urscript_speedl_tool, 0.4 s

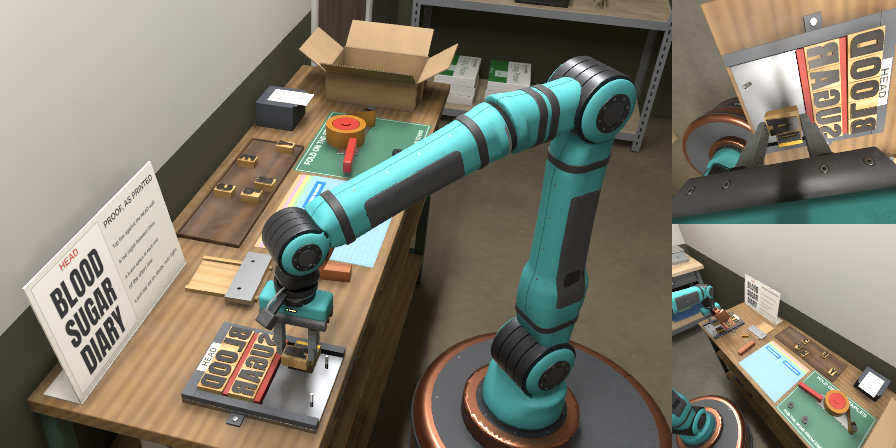R -46 868 884, 0 100 0, -96 0 27, 44. Camera 942, 1 57 82, 100 -2 0

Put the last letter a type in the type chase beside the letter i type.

speedl(in_tool([0.001, -0.001, 0.007, -0.01, -0.02, 0.00]), a=5)
rq_move(179)
